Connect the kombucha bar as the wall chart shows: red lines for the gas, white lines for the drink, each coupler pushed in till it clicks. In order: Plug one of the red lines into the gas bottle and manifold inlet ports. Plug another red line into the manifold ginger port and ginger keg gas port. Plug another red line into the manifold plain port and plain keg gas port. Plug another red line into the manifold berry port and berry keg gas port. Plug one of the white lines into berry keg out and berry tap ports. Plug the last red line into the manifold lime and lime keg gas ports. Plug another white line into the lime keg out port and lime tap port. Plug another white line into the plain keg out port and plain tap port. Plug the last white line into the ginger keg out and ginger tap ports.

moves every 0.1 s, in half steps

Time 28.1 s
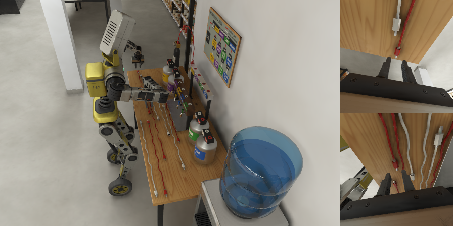C541 R469809622506596472597500523029e492741572 L434809767493596528403500477029e386711730

R498514500 L500516500
R496530499e494508507 L498530500
R494544501 L498544500502498500500
R494550501500498500500 L498552500
R494538499 L500540500
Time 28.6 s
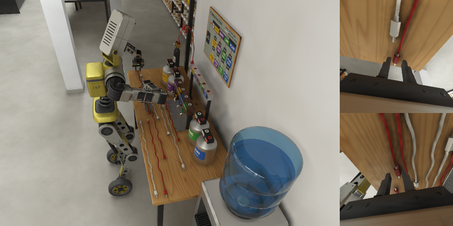C541 R468819622507596472597500524029e490744573 L434819766493596529403500476029e389717730

R494520499 L502520500
R496512499 L500510500
R496512499 L498510500
R496514499 L500510500
R498508500 L500508500
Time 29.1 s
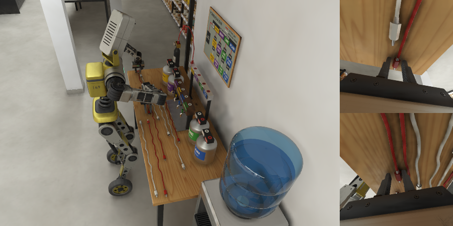C541 R467822622507596472597500523029e489747574 L434822766493596529403500476029e390719730

R500502500
hold
hold
R500500500500500500471 L500502500500500500470
hold
hold
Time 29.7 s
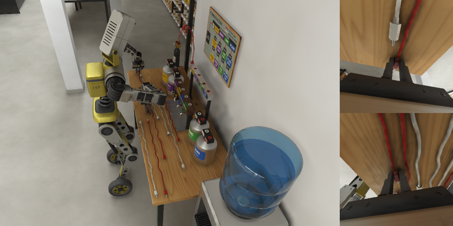C541 R467822621507596472597500524016e489747574 L434822766493595529403500476016e390720730

hold
R500496500 L500496500
R500488500 L500488500
R502476500 L502476499499498498500
R506462501504502499500 L507462497497496495500
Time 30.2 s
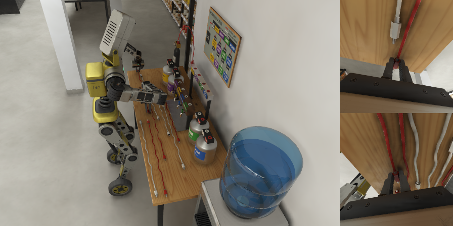C541 R467819622507596472597500523016e490746573 L434819766494596528403501475016e389718730

R514452503509504498500 L515452497496494493500
R523448505513506497500 L526446496493488488500
R530448505517508498500 L534448496490484483500
R536450506523510497500 L540450495487480478500
R541452508526512496500 L543452494485478476500
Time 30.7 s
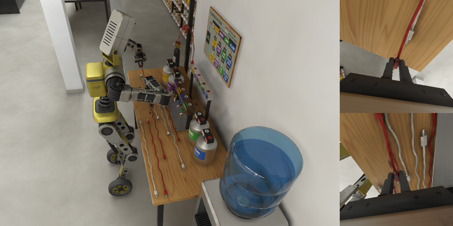C541 R475805623508599488599494515016e495739565 L443805765505598519409513461016e386711730

R542454506526512496500 L544452496485478476500e488494497
R542452506526510496500e514474448 L546452496485478476500
R541452508526510496500e512474449 L546452496485478476500
R543452508528512496500e508478448 L544452496485478476500
R544452506528512496500 L544452496485476476500
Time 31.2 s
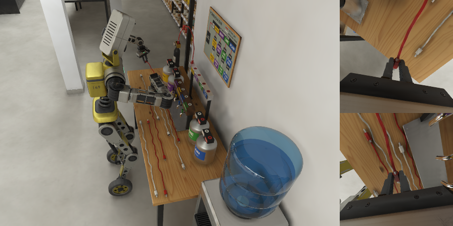C541 R485793625511599510599488504016e499732550 L454793764523597509422524443016e383709729

R544450506526510496500 L546450496485476476500
R542450506526510496500 L546450496485478476500
R542450506526512496500 L546450498485478476500
R542450506526512496500 L546450498485478476500
R543452508528510496500 L546450496486478474500
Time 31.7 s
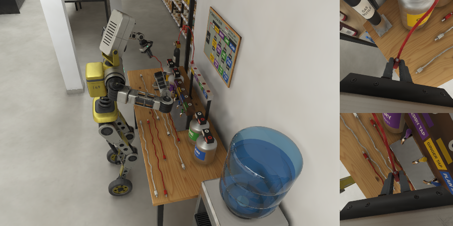C541 R497779626517593532598485490016e499729537 L467779763543590503443530424016e382708728

R543452508528510496500 L546452494486478474500
R541452508526512496500 L545450494485478476500
R541452510526512496500 L545450494485478476500
R541452510528510496500 L546452494485478476500
R543452508528510496500 L547452492485478476500
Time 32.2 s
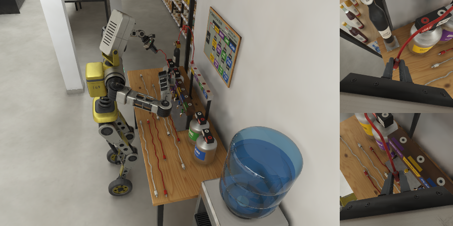C541 R510764629526580555596487475016e497729528 L481764762564577503471528409016e382708728

R543452508526512496500 L545452492485476476500
R541452510526512496500 L545452494486476474500
R541450510526512496500 L545450494486478474500
R541450508528512496500e495498486 L545450492485478476500
R541450508528510496500 L546450494485478476500
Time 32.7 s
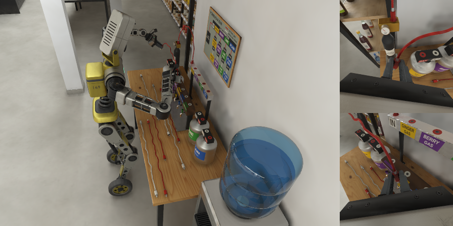C541 R521750632535563569592491461016e495729524 L493750760579561509497518402016e383708728

R542450506526510496500 L544452496485478476500
R541452508526512496500 L542452495485478476500
R543450508526512496500 L543452494485478476500
R543454516524512495500 L540464487489476479500
R547458527522514495500 L532482479492476482500
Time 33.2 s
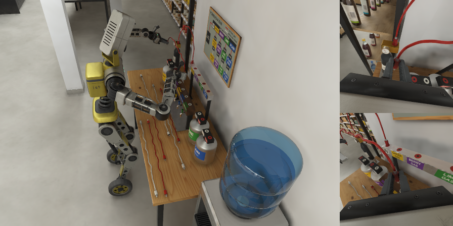C541 R533737635545545577587498450016e495731523 L505739757587544521521505402016e386711730

R546464540518514494500 L523498471494480482500
R542474547512514494500 L515512462497484487500
R542478551509516496500 L510520457500484492500
R546478560507518496500 L509528453500482492500
R552478570508518494500 L509536445502482490500
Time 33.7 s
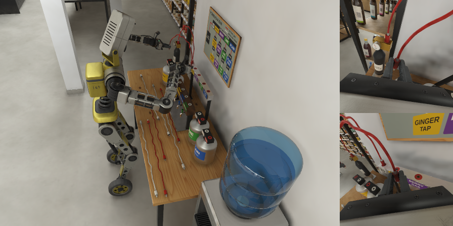C541 R546730650558535574578500438016e498733540 L508744745587536535537501407016e389714730

R551478572506518493500e506490588 L507536444502482490500
R545480562505516495500e502486581 L506532450502484490500
R532486547505512497500e498490561 L505524462503488495500
R520490529503508497500 L504516476501492496500
R511494515500506498500 L501508488500496498500
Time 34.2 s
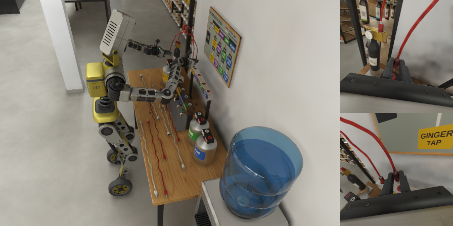C541 R556726663568530568571500429016e499730559 L510751735584530545548500412016e395721731

hold
R500500502 L500500498500500500500
hold
L500500500
R500504500 L500504500
R500512500500500498500 L500512500
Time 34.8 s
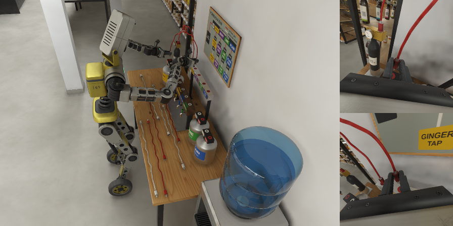C541 R556726663568530567570500429016e499730560 L510751735584529546548500412016e396722731

R500522500 L500522500
R501532502502498499500 L500532500500500498500
R501534502 L500534502
R500534500 L500530502
R500526500 L500524500
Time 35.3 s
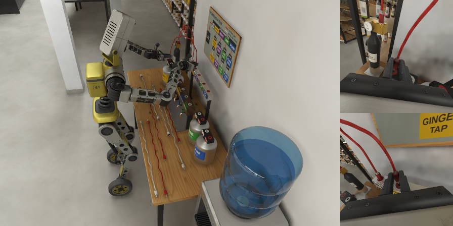C541 R556733664568528568571500429016e497735559 L510758735584529546548500412016e397724731

R500520500 L500522498
R500514500 L500516500
R500514500 L500512500
R501512502 L500510498
hold
